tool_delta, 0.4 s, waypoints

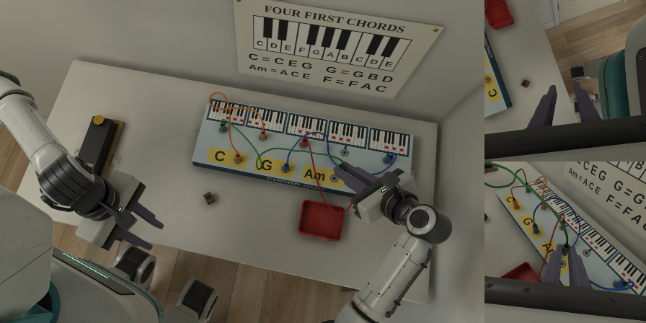R 215 867 278, -40 67 62, 84 0 54, 14. L -216 773 113, 25 95 -17, -42 -6 -91, 36. Base. Camera 994, -3 94 33, 100 3 0

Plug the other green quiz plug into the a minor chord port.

R486502507499500501487 L500500500 B500500500
